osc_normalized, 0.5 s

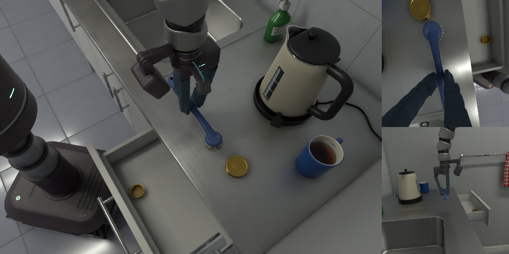R 603 80 66, 2 -4 -100, -75 -67 1, 20. Camera 677 -307 648, -8 49 -87, 98 19 2

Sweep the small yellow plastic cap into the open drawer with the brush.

[0.542, -0.091, -0.009, -0.006, 0.005, 0.415, 1.00]
